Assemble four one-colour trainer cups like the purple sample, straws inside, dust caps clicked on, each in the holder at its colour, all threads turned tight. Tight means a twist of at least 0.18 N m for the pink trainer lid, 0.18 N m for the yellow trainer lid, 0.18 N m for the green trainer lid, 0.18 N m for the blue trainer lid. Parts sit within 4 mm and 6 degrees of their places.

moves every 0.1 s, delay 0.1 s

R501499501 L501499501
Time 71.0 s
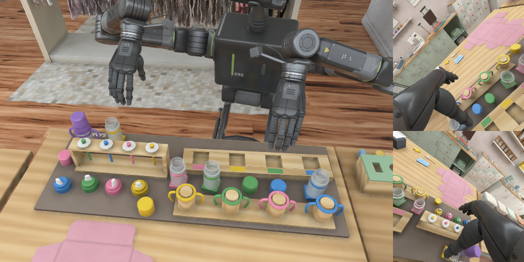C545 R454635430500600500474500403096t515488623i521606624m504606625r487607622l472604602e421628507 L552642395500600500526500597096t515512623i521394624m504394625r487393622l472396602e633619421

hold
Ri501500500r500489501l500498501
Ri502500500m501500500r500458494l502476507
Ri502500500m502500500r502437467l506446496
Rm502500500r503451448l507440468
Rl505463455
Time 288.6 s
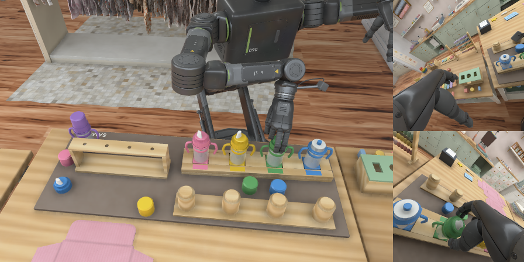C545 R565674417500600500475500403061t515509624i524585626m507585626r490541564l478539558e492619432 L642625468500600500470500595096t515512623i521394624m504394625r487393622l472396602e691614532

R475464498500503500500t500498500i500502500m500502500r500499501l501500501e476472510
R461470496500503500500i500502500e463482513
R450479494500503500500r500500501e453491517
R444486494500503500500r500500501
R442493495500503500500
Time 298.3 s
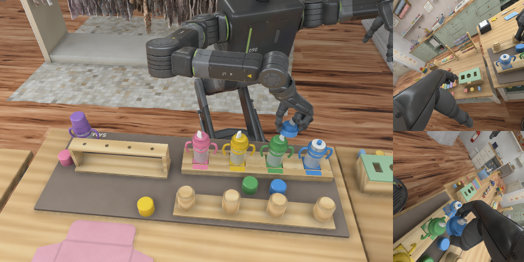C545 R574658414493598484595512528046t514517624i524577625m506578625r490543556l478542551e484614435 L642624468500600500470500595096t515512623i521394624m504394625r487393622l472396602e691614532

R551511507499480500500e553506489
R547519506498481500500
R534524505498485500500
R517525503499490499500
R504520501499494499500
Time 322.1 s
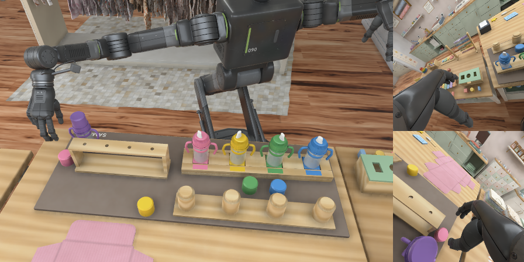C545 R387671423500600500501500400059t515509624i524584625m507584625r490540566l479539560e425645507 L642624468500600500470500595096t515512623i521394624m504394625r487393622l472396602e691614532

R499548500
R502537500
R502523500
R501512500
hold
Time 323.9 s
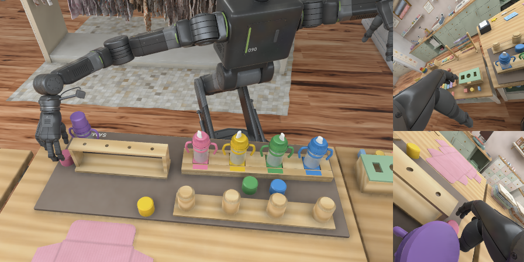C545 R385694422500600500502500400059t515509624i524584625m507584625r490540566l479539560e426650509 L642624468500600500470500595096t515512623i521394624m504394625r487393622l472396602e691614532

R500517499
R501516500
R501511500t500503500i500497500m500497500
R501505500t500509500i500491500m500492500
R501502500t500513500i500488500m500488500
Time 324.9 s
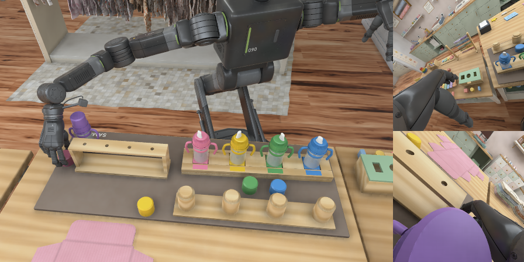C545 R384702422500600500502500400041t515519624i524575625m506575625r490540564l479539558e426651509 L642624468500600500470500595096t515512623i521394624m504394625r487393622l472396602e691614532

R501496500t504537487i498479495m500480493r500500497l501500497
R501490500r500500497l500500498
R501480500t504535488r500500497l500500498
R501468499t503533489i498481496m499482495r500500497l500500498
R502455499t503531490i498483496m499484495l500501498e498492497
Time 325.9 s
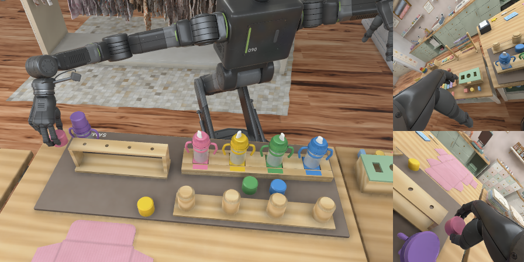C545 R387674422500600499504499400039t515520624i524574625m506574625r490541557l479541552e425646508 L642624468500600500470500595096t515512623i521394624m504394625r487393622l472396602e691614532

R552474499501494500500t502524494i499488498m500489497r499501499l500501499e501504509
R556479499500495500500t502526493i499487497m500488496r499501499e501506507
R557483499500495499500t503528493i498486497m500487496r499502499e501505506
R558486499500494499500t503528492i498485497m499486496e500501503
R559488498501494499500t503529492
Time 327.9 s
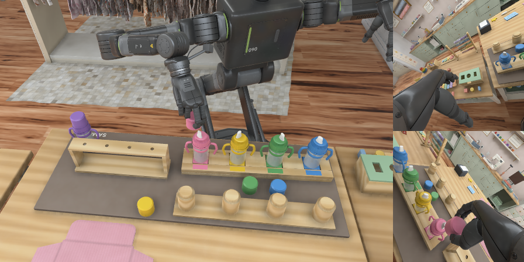C545 R499657421500600500543500410039t515520624i524574625m506574625r489543556l478542551e428631487 L642624468500600500470500595096t515512623i521394624m504394625r487393622l472396602e691614532

R503522500
R499512500
hold
Rt502528492i498485496m500487496
hold
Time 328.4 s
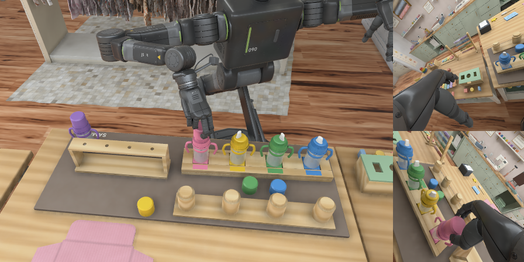C545 R503666421500600500544500410040t515519624i524574626m506575625r489543556l478542551e428631486 L642624468500600500470500595096t515512623i521394624m504394625r487393622l472396602e691614532

Rt502530491i498484496m500485495
Rt503531491
Rt503532490i498483496
hold
R500500501
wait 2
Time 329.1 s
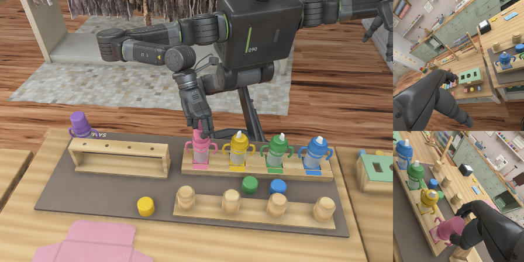C545 R503666421500600500544500410040t515519624i524574625m506575625r489543556l478542551e428631487 L642624468500600500470500595096t515512623i521394624m504394625r487393622l472396602e691614532

hold
R500501500
R500503501
R501504501t503531491m500485496
R501505501
R501505500
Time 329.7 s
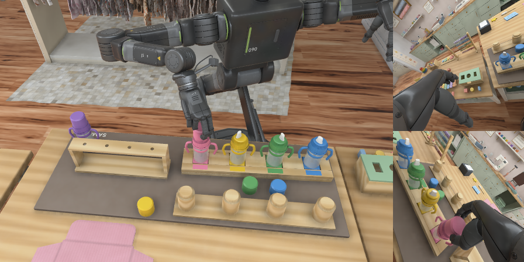C545 R503668421500600500544500410040t515519624i524574625m506575625r489543556l478542551e427631487 L642624468500600500470500595096t515512623i521394624m504394625r487393622l472396602e691614532

R500505500
R500505500
R500505500t503530492i497484497m500486496
R501505500
R500506500
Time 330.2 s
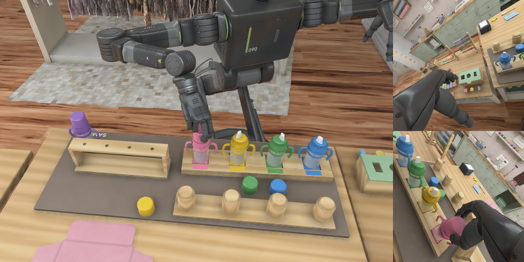C545 R503670421500600500544500410041t515519624i524574625m506575625r489543556l478542551e427632488 L642624468500600500470500595096t515512623i521394624m504394625r487393622l472396602e691614532

R500508500
R500509500
R500509500
hold
R500500499501500500500i499485496m500485495
hold
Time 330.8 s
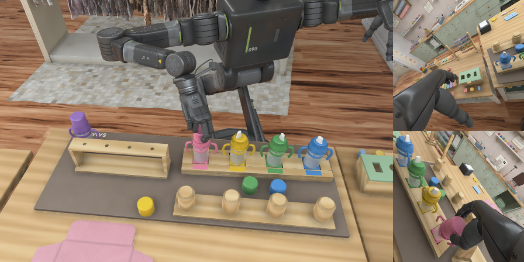C545 R503671421500600499544499410041t514519624i523574626m506575625r489543556l478542551e427632488 L642624469500600500470500595096t515512623i521394624m504394625r487393622l472396602e691614532

R500501499
hold
hold
hold
R500501500t502519496i499491498m500491497
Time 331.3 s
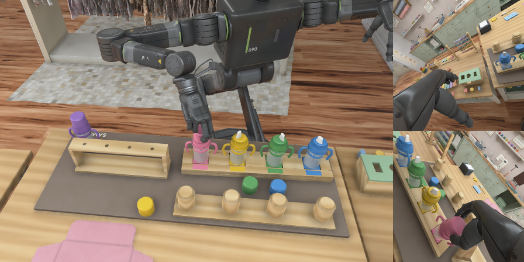C545 R503670421500600500544500410043t514517624i524575625m506575625r489543556l478542551e427632487 L642624468500600500470500595096t515512623i521394624m504394625r487393622l472396602e691614532

Rt500503500i500498500m500498500
Rt500499500i500501500m500501500
Rt500499500i500501500m500501500
Rt500499500i500502500m500502500
Rt500498500i500502500m500502500
Rt500493500i499508500m500507500r500498502l500499502
Rr500499504l500499503
Rt501496500i500504500m500504500r501497504l501498506
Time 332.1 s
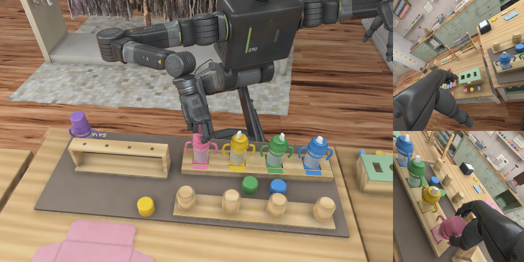C545 R502671421500600500544500410054t514512624i524581625m506581625r490542557l478541552e427632488 L642624468500600500470500595096t515512623i521394624m504394625r487393622l472396602e691614532

Rt501500500r500499506l501499504
R500496500i500499500r500500504l500500502
R500490501r500500504l500500502
R500482499500499500500
R497476496r500500502
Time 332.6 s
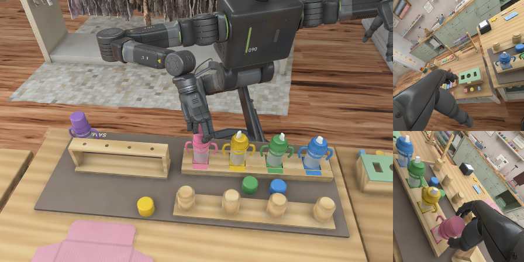C545 R502669421500600500544499410057t515510624i524583625m506583625r490540564l478540557e427632488 L642624468500600500470500595096t515512623i521394624m504394625r487393622l472396602e691614532

R491478489500498500500t500499500i500501500m500501500l501500501
R481489479500498500500r500500501
R472503469501497500500
R467514464501497500500l500499501
R467520464500496500500
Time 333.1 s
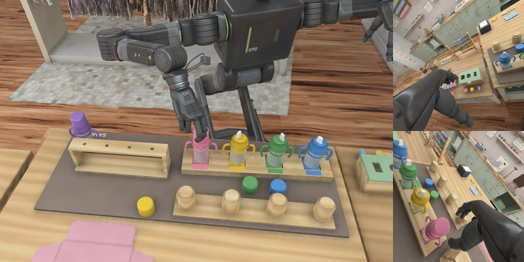C545 R495663413500600500547500412059t515510624i524583625m506584625r490540566l479540559e428631487 L642624468500600500470500595096t515512623i521394624m504394625r487393622l472396602e691614532

R467523464499496500500
R467524464499496500500
R468524464499497501500
R468524465499497501500
R468525465499496500500
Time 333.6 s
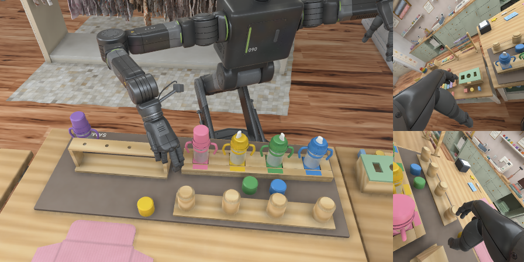C545 R478674394500600500553500415059t515510624i524583625m506584625r490540566l478539559e429630483 L642624468500600500470500595096t515512623i521394624m504394625r487393622l472396602e691614532

R468526465500496500500
R470526467499497500500e512497473
R474525471499497501500
R482521480
R491518490
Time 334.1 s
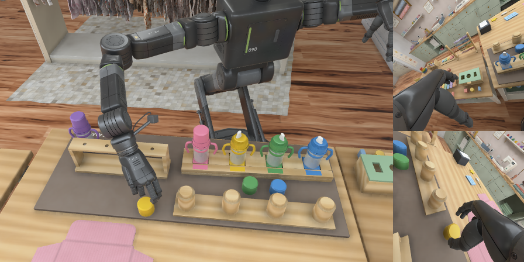C545 R463688377501600500558500419059t515510624i524583625m506584625r490540566l478539559e435629471 L642624468500600500470500595096t515512623i521394624m504394625r487393622l472396602e691614532

R497510497499499500500
hold
hold
hold
hold
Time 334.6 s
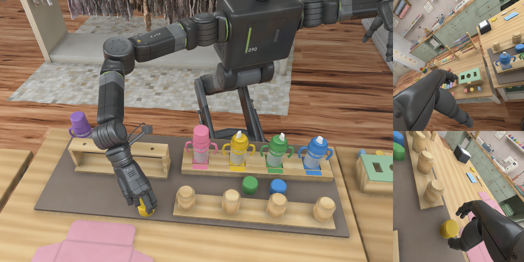C545 R460693374500600500560500420059t515510624i524583625m506584625r490540566l478539559e437630468 L642624468500600500470500595096t515512623i521394624m504394625r487393622l472396602e691614532

hold
hold
hold
R501498502
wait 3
R500503500
R500508500501501501500
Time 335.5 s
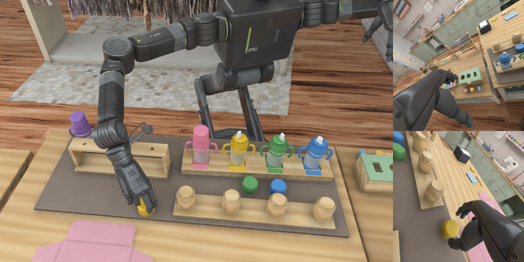C545 R460694374500600500560499420059t515510624i524583625m506584625r490540566l478539559e437630468 L642624468500600500470500595096t515512623i521394624m504394625r487393622l472396602e691614532

R501515501
R501518501
R501516501
R500511500t500503500i500497500m500497500
R500505501t500509500i500491500m500492500
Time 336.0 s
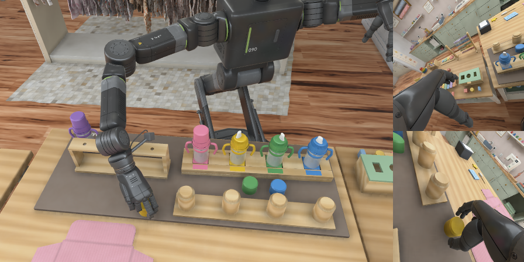C545 R460701374500600501559501419059t515510624i524583625m506584625r490540566l478539559e438632466 L642624468500600500470500595096t515512623i521394624m504394625r487393622l472396602e691614532

R501501501t500512500i500488500m500488500
R501499501t500507500i500493500m500492500
Rt501509499m500497499r500500499l500500499
Rt502525494i499491498m500491497r500500497l501501498
Rt503537488i498483496m500485494l501500497
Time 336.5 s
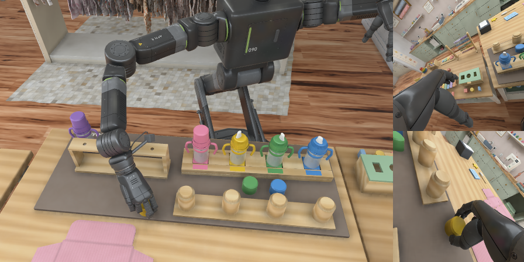C545 R460702374500600501559501419043t515517625i524575626m506576625r490540565l478539559e438632466 L642624468500600500470500595096t515512623i521394624m504394625r487393622l472396602e691614532

Rm500484494r500500497l501501497
R501496501t503536487i497479494m500480493r500500497
R501490501t504535488r500500497l500500498
R504480503i498479495r500500497l500500498
R510470506t504533489i498481496m499482495r500500497l500500498
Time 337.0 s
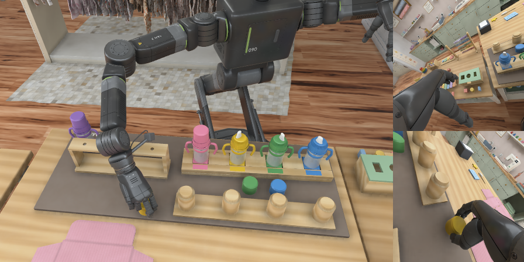C545 R461700375500600501559501419038t515521624i524574625m506574625r490540561l479540555e438632466 L642624468500600500470500595096t515512623i521394624m504394625r487393622l472396602e691614532

R520463512t503531490i498483496m499484495r500501497l500501498
R530459518t503529492i498485497m500486496l500501498
R538460523t503526493i498486497m500487496
R542464526t503524493i498487497m500488496r500501499l500501499
R544467527t503523494i498488497l500501499
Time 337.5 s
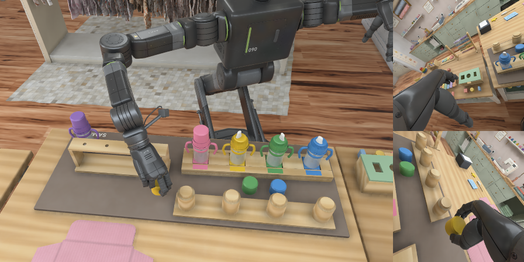C545 R474682382499600500559500419038t515520624i524574625m506574625r490541557l478541552e434629473 L642624468500600500470500595096t515512623i521394624m504394625r487393622l472396602e691614532

R544470527t502522495m500489497r499501499
R544472527t502525494i499487498m500488497r499501499
R546473527t502527492i499486497m500487496
R547474528t502528492r500501499e504491494 Le499500500
R548475529e505489490
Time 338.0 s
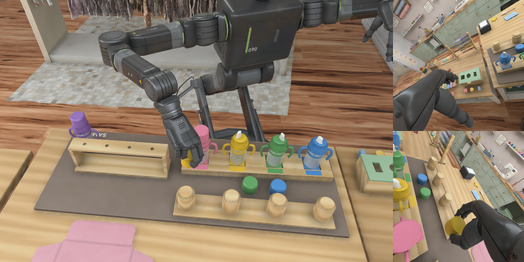C545 R496667396499600500559500419039t515520624i524574625m506574625r490542556l478542551e432628475 L642624468500600500470500595096t515512623i521394624m504394625r487393622l472396602e691614532

R547476529t502528492i498485497e509489488
R549478529e511487484
R549481529
R550486530
R545496528
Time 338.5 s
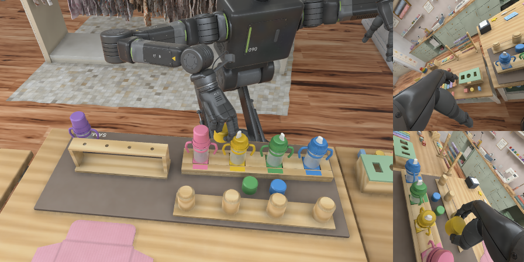C545 R523656413499600500559501419039t515520624i524573626m506574625r490543556l478542551e439620466 L642624468500600500470500595096t515512623i521394624m504394625r487393622l472396602e691614532

R535510522t503527493i498486497
R523520514
R510525507
R502521503t503526493m500488496
R499512501e499501502
